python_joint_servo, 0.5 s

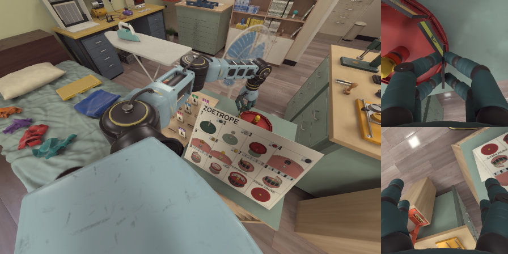R joints 128 55 -106 110 -65 97 144, 418 -216 355, 0 0 -100, 0 100 0, 112, tips 19 -66 131, 19 66 131, -19 66 131, -19 -66 131. L joints 82 40 -93 54 -89 80 112, 596 338 117, 0 -2 -100, -14 99 -2, 0, tips 18 5 131, 19 -9 131, -19 -8 130, -19 6 130. Torso joints 753. Base. Head 59 54. Camera 92 63 624, 30 50 -81, 85 -52 0
right.servo_j([2.228, 0.953, -1.844, 1.922, -1.131, 1.700, 2.516])
right.gripper.move(0.112)
right.move_thumb(0.019, -0.066, 0.131)
right.move_index(0.019, 0.066, 0.131)
right.move_middle(-0.019, 0.066, 0.131)
right.move_ring(-0.019, -0.066, 0.131)
left.servo_j([1.438, 0.696, -1.620, 0.946, -1.558, 1.399, 1.956])
left.gripper.move(0.000)
left.move_thumb(0.018, 0.005, 0.131)
left.move_index(0.019, -0.009, 0.131)
left.move_middle(-0.019, -0.008, 0.130)
left.move_ring(-0.019, 0.006, 0.130)
torso.move(0.753)
base.move(0.000, 0.000, 0.000)
head.move(1.023, 0.942)

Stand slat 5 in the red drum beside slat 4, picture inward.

left.servo_j([1.439, 0.818, -1.625, 1.184, -1.577, 1.388, 2.386])
left.move_thumb(0.018, -0.010, 0.123)
left.move_index(0.019, 0.017, 0.116)
left.move_middle(-0.019, 0.016, 0.115)
left.move_ring(-0.019, -0.016, 0.117)
head.move(1.021, 0.941)
